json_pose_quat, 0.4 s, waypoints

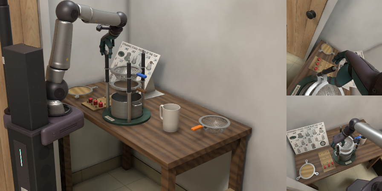R 499 75 340, 0 1 -100, 36 93 1, 53, tips 15 13 124, 24 82 126, 6 81 126, -10 40 66, -21 39 59. Base. Camera -1103 -1334 937, 75 55 -36, 59 -81 1
{"arm": {"position": [0.499, 0.075, 0.340], "rotation": [0.000, 0.184, 0.983, 0.007], "gripper": 0.053, "thumb": [0.015, 0.013, 0.124], "index": [0.024, 0.082, 0.126], "middle": [0.006, 0.081, 0.126], "ring": [-0.010, 0.040, 0.066], "little": [-0.021, 0.039, 0.059]}, "base": [0.000, 0.000, 0.000]}

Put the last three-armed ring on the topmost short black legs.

{"arm": {"position": [0.516, 0.108, 0.389], "rotation": [-0.005, 0.324, 0.946, -0.007], "gripper": 0.062, "thumb": [0.015, 0.008, 0.124], "index": [0.024, 0.086, 0.125], "middle": [0.006, 0.085, 0.125], "ring": [-0.010, 0.040, 0.065]}}
